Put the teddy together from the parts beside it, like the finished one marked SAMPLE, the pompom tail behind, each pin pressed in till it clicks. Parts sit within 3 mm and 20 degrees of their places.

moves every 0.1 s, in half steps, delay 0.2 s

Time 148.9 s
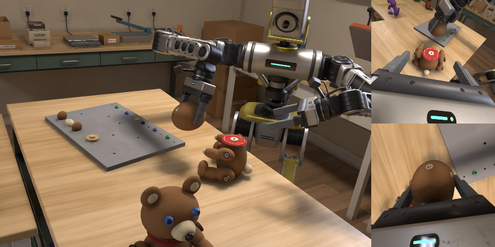C524 R518618526481592467440515578094e486574601 L572604504415543530533500594110e670597535

R634464509482430501500
R630464508478432503500
R614474508479442505500e522488474
R590486504483454504500e521490476
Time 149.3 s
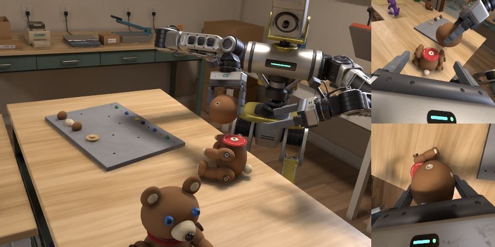C524 R550609528504586449407521530094e490571597 L572604504415543530533500594110e670597535

R553500497488470503500
R523512494494486500500
R504516493498494499500
R499512494
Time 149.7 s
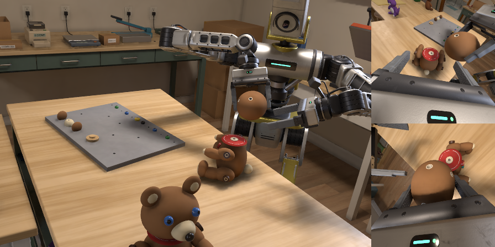C524 R563608528514581444402520505094e492571593 L572604503415543530533500594110e670597535

R495506497
R498502499
hold
hold
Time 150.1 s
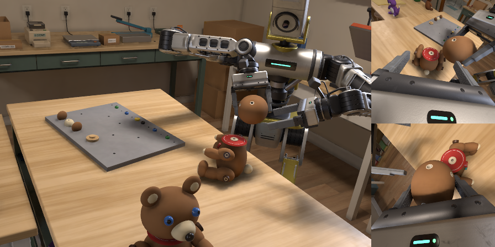C524 R563611527515581443402521504094e492572593 L572604504415543530533500594110e670597535

hold
R489500488
R477500473498500500500
R464502457
R456504447
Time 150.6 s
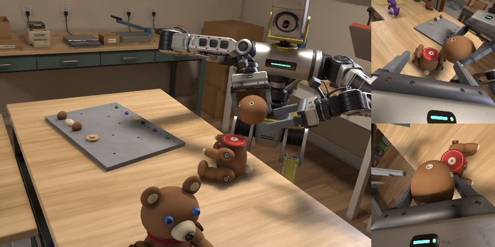C524 R561611525515581443402521504094e491573594 L572604504415543530533500594110e670597535

R453504444
R456504447499500502500
R468514463
R482522478
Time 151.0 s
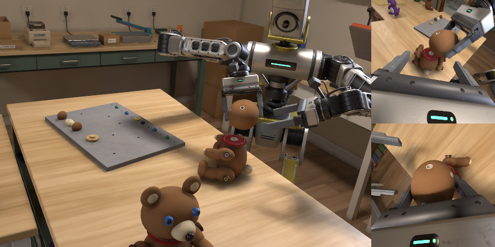C524 R552611514515581443402520503094e491576593 L572604503415543530533500594110e670597535

R491522490
R497520497
R500520500
R500520502e500502500
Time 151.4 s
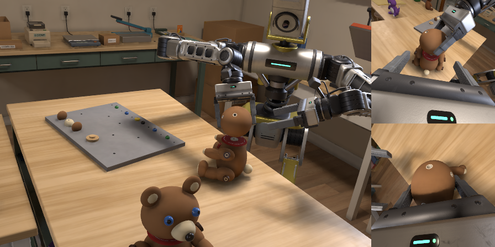C524 R548616510514581443402519503094e491579593 L572604503415543530533500594110e670597535

R500524502
R500530500
R500534500502500500500
R500536500
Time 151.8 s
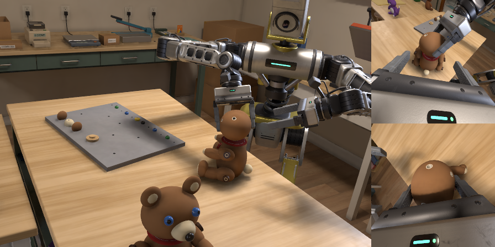C524 R548618510514579441402520503094e490579594 L572604504415543530533500594110e670597535

hold
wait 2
R500522500504500501500
R500516500502502501500
R500510500500502500500
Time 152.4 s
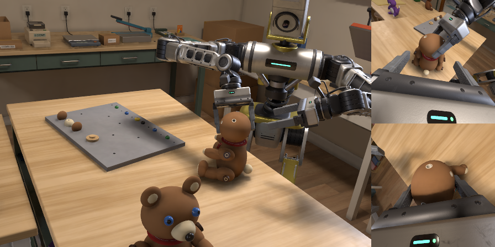C524 R548619510514579440402520503094e490580594 L572604504415543530533500594110e670597535

R500504500
R500502500
R500502500500500500516
hold
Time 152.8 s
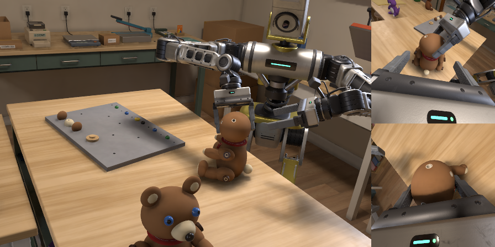C524 R548619510514579440402520504094e490580594 L572604504415543530533500594110e670597535

R500502500
hold
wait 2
R498492500
R497482503
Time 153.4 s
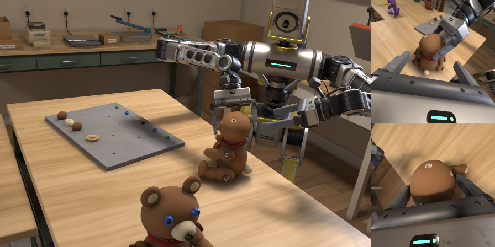C524 R548620510514579440402520504110e490580594 L572604504415543530533500594110e670597535

R493462506
R488444509
R479434516
R470436526502502501500
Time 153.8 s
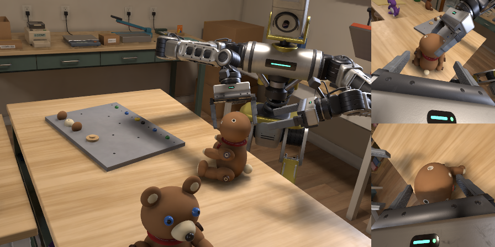C524 R547612511514579440402520504110e489577596 L572604503415543530533500594110e670597535

R453464543505506503500e478482543
R437498559507506504500e466496562
R418532576510508506500
R411552587512510507460
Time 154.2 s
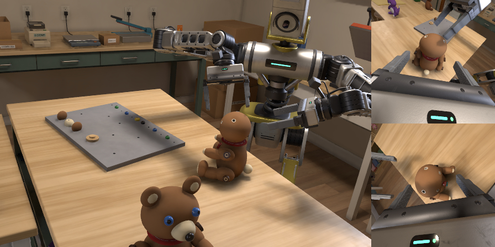C524 R537604520511581442402518507110e484574605 L572604503415542530533500594110e670597535

R408560591512512507460
R408562591512512507460
R406560592512510507460
R406560592512510507460
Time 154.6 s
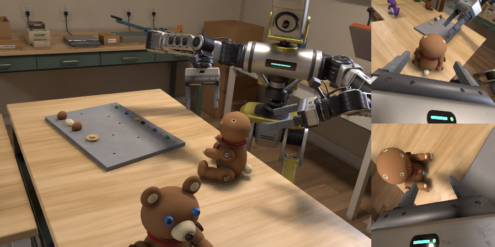C524 R517616540502585448402512516070e476581627 L572604503415543530533500594110e670597535

R408560591512512507460
R409558589512512507500
R412558584510510508500
R420556576510510508500
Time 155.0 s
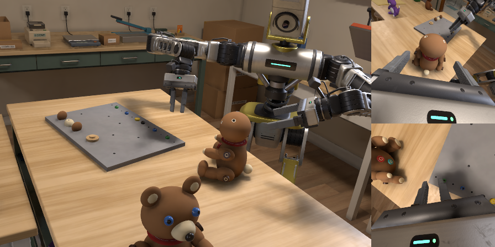C524 R497629560494589455403506525025e477588652 L572604504415543530533500594110e670597535

R440550555508508506500e520512555
R462544530505504505500e514510530
R482532509
R494520500
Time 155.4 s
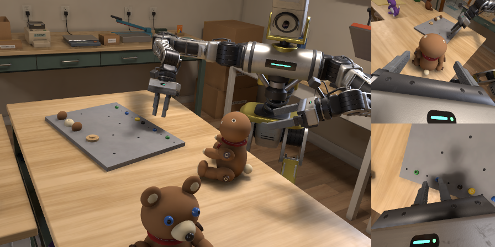C524 R484640572488591461405500530025e481591665 L572604504415543530533500594110e670597535

R500510498
hold
hold
hold
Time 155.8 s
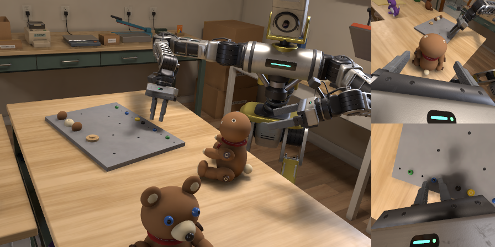C524 R483642572487591461405499530025e480591665 L572604504415543530533500594110e670597535

hold
R499512496 L492504502500502500500
R496526493500502498500 L481510507
R495536489 L466518511500502500500
R497536488 L456522513500504502500
R498526492 L450524515
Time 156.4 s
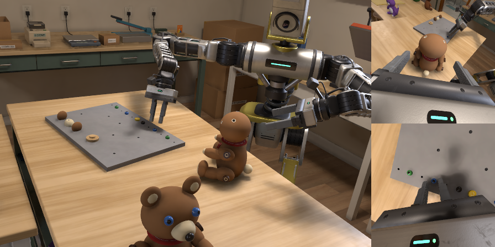C524 R483647571488591461405500531025e480590663 L568606505415543531534500594110e668598534

R499514496 L449526517500502500500
R500506498 L451524519
R500502500500500500475 L456522515
L468518512
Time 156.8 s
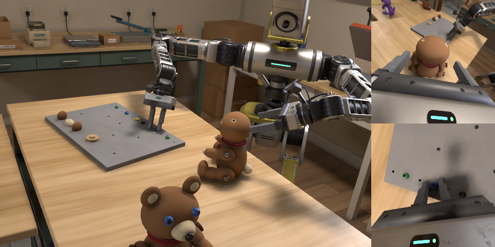C524 R482651570488591461405500531025e479590662 L558611508415542533536500593110e660601534

L478512510
L487506505
L492502502
hold
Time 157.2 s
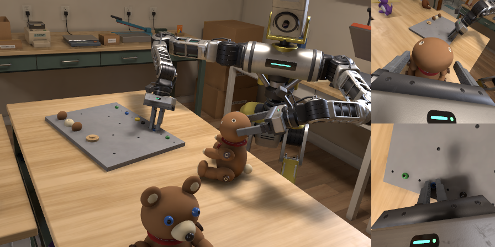C524 R482651570487591461405500531015e479590662 L552614511415542533536500593110e656602534

hold
L500500500500500500460
L500500500500500500460
L500500500500500500460
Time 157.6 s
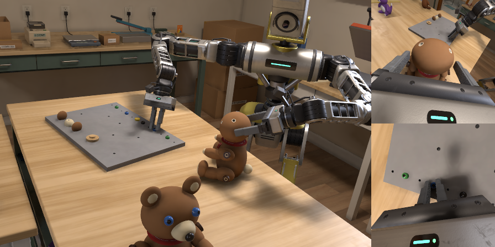C524 R482651570488591461405500531015e479590662 L551615511415542533536500593100e656602534

L500500500500500500490
L500500500500500500490
L500500500500500500490
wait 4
R500496500
R500488500
R500476500
R501466498
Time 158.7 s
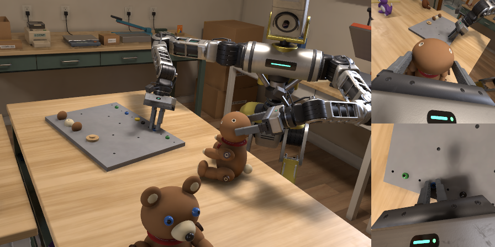C524 R482650570488591461405500531015e479590662 L551615511415542533536500593100e656602534

R511454487500500492500
R524444471499502482500
R542438446500504467500
R557436424500504452500
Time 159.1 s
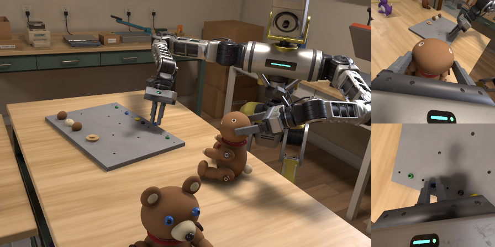C524 R484642568491592461405504532015e479590660 L551615511415542533536500593100e656602534

R570434408502504444500
R574432403504506441500
R578432400506506441500e500478395
R576432400509504438500e509474390
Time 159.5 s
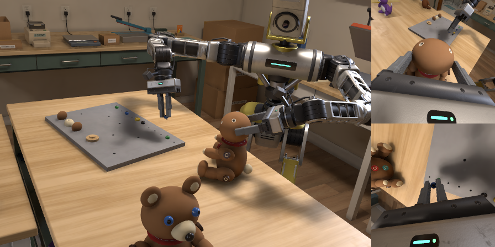C524 R497628551523589462414537535015e475586640 L551615511415542533536500593100e656602534

R574430401511502439500e519482388 Le502494500
R572430403514502441500
R569440414513502447500
R562452427512500458500
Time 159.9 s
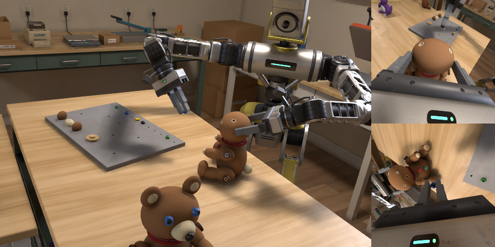C524 R513612529560573467439568541015e479582615 L551615511415542533536500593100e656601534

R551474450507500471500
R540496469504500484500
R523504486
R513506495
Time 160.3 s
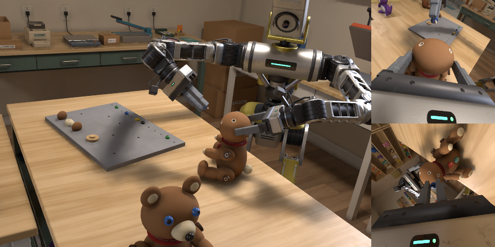C524 R526604514578556472460579547015e485583601 L551615511415542533536500593100e656601534

R506504500
R502502501500500500500
hold
hold
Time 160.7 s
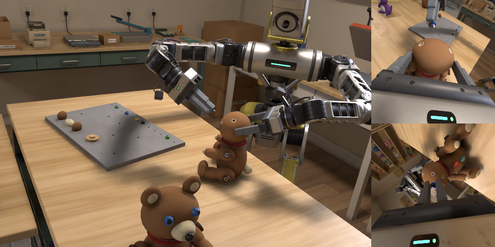C524 R528605514579555472461579547015e485584600 L551615511415542533536500593100e656601534

hold
R502506491
R506514484
R513520476
R513524472
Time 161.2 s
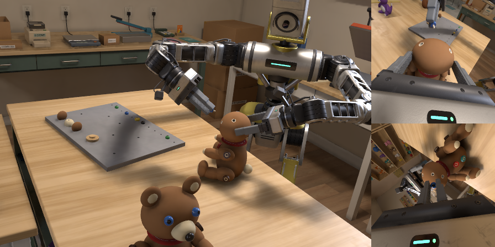C524 R528606512579555472461579547015e486584599 L551615511415542533536500593100e656601534

R515522478500500498500
R514514488
R514508497500500500500
R517508502
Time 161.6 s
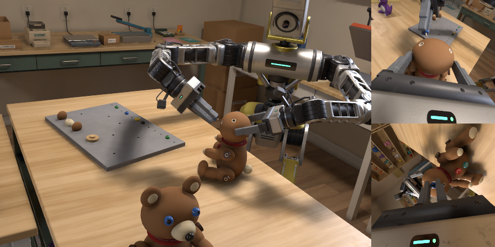C524 R532611507579554472462580547015e489586594 L551615511415542533536500593100e656601534

R519508503 L496500501
R517508502 L492500500
R516508500 L489500499
R517506502 L485502500
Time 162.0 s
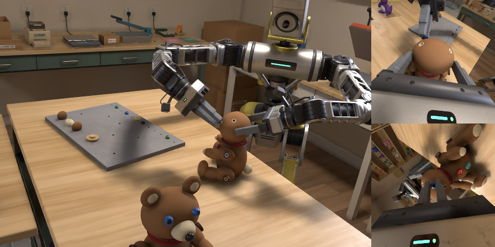C524 R535612508579555473461579547015e489587595 L551615511415542533536500593100e656601534

hold
hold
R511504501 L492502502
R506502500 L499502502
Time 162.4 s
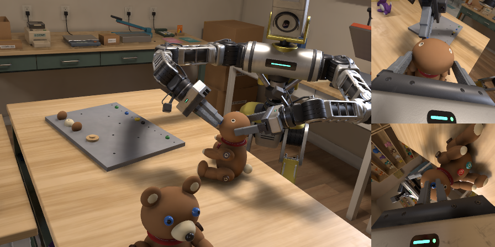C524 R535612508578555471462579547015e488587595 L551615511416543533537499593100e655601534

R500500498 L500500502
R493498498 L500500500
hold
R493496498 L502502501
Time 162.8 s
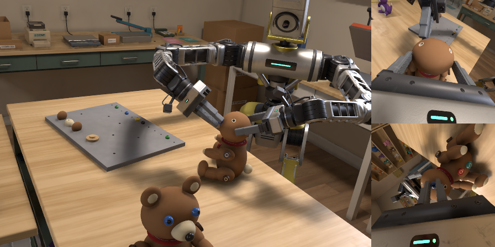C524 R535612508579555473461579547015e489587594 L551615511415542533536499593100e656601534

hold
hold
R493496498500502500510
hold
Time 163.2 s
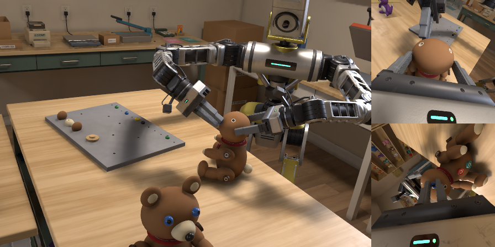C524 R535612508579555474461579547015e489587594 L551615511415542532535500594100e656601534

hold
R500500500
hold
hold
hold
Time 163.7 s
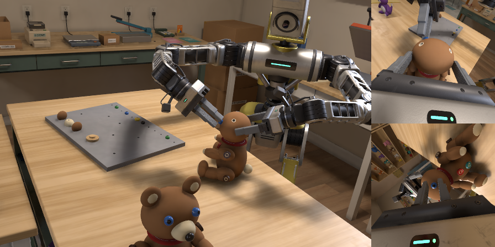C524 R534612508579555473461579547025e489587594 L551615511415542533536500593100e656601534

R494496501
R485492506
R469484514500500502500
R452482529501500504500
R435492552505502511500
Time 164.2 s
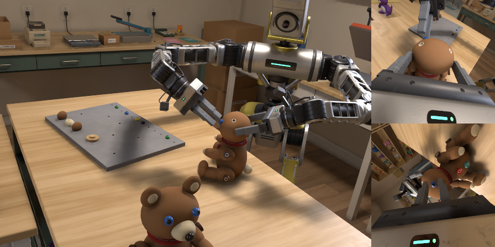C524 R531610509579555473461579548025e488586596 L551615511415542533536500593100e656601534

R424506573509502518500
R418522591512502524500e463484582
R415534604515504527500e465484589
R414538608516504529500
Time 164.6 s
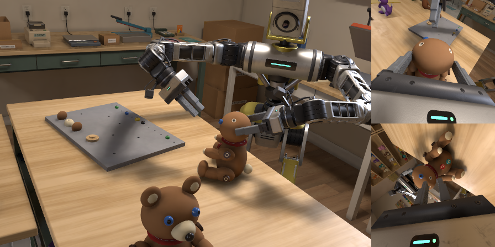C524 R513612527569568476451569554025e481583609 L551615511415542533536500593100e656601534

R414538608516504531500
R412538609514504531500
R413538611514504531500
R413538611514504531500
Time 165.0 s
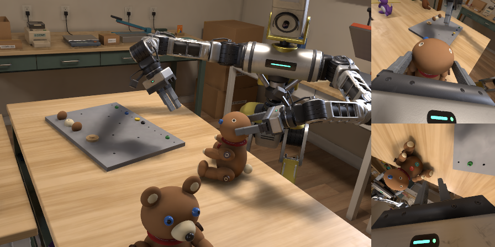C524 R497619548553582481441553561025e476583630 L551615511415542533536500593100e656601534

R412538609514504530500
R410536607514504530500
R410536609514506531500
R410534609514506531500
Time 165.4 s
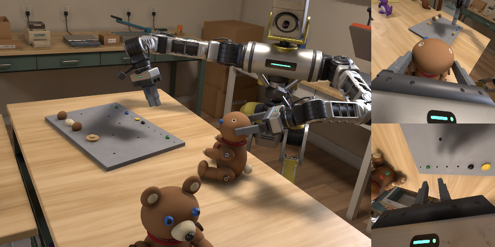C524 R475628575530595489434530569025e476587648 L551615511415542533536500593100e656601534

R412534607512504532500
R416534602512504530500
R425536593511504526500e522516554
R445536568507504521500e519516543
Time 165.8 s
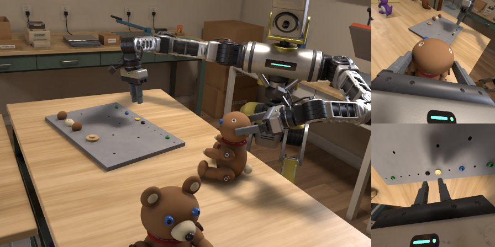C524 R457636598508600497432508573025e480591664 L551615511415542533536500593100e656601534

R465534542505502513500
R484528518
R493520506
R498510500
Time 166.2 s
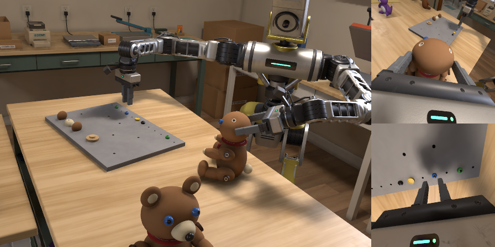C524 R451642606501600500433500574025e483593670 L551615511415542533536500593100e656601534

hold
hold
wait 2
R501514498
R501526498500500502500
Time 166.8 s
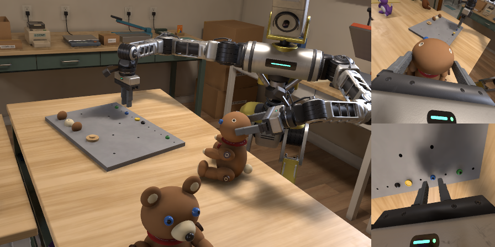C524 R451643606501600500433500574025e483593670 L551615511415542533536500593100e656601534

R500536500
R500536502
R500528500
R500516500
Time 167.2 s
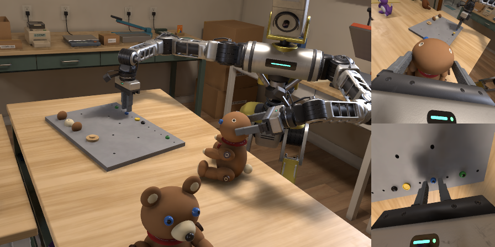C524 R451650606500600500433499574025e483592670 L551615511415542533536500593100e656601534

R500506500
hold
hold
R500500500498500500475
hold
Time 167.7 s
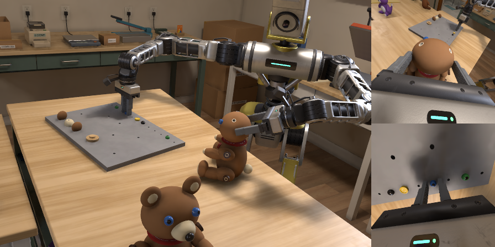C524 R451652606500600500433500574025e483592670 L551615511415542533536500593100e656601534

hold
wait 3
R500496500
R500488500
R500476500
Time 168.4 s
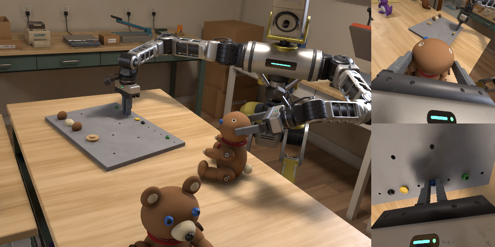C524 R451652606499600500433500574014e483592671 L551615511415542533536500593100e656601534

R503466497
R517456485497500495500
R536448470491500490500
R563450447483502484500e495506489
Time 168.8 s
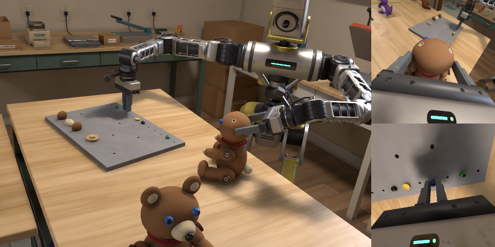C524 R452645605501600498433502574014e483592671 L551615511415542533536500593100e656601534

R586454425476502477500e495510489
R602458412470500472500
R609458408467498469500
R610458406467500469500
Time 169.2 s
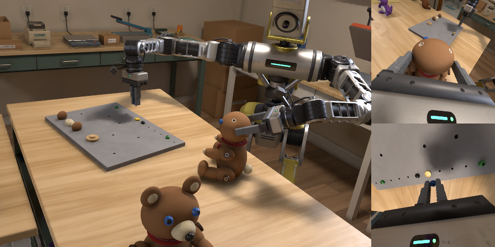C524 R469634590515597482435524573014e482593668 L551615511415542533536500593100e656601534

R608458407465500470500
R608456407465500470500
R608454407467500469500
R610454406467500469500
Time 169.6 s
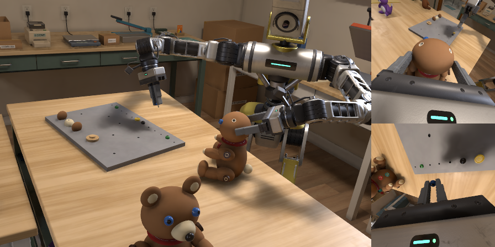C524 R493625570536584459444554563014e480591663 L551615511415542533536500593100e656601534

R608456407465502470500
R607454409465502470500
R605454409467500469500
R598460415470500472500
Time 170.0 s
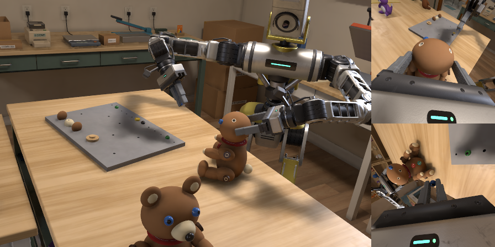C524 R516615550552562441459578546014e477588653 L551615511415542533536500593100e656601534

R586468425474502478500e495480431 Le500500500
R563482439482502484500
R540496455489502490500
R522506472
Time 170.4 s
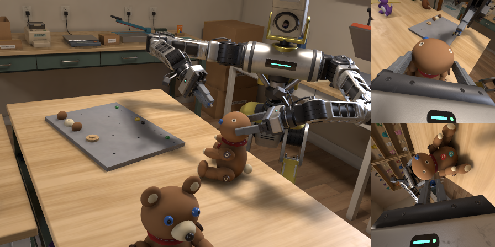C524 R533608535560543432472590532014e475584638 L551615511415542533536500593100e656601534

R510506483
R504504491
hold
hold
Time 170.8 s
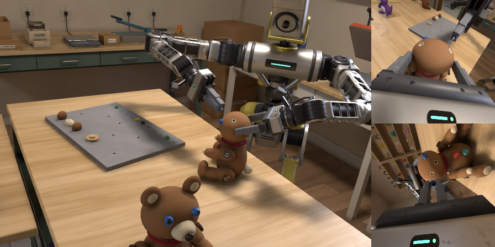C524 R537609529561539431475592530014e475584633 L551615511415542533536500593100e656601534

hold
hold
R500502492500498500500
R503506481
R506508476
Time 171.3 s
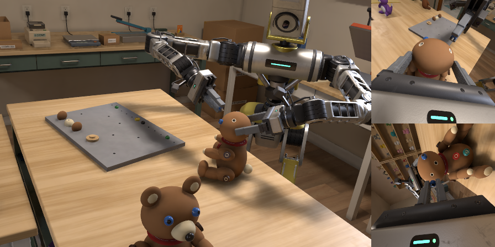C524 R537609529561539431474592529014e475584633 L551615511415542533536500593100e656601534

R509508477
R510508481
R511510485
R511508487 L497500503
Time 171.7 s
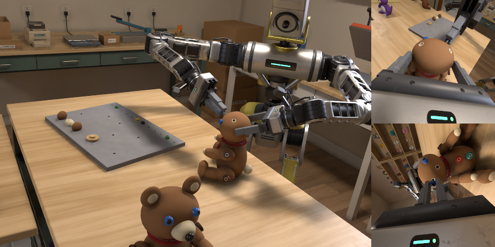C524 R539611523561539431474592529014e476584627 L551615511415542533536500593100e656601534

R511508487 L495500505
R512508489 L492500508
R510508489 L489500513
L487500514
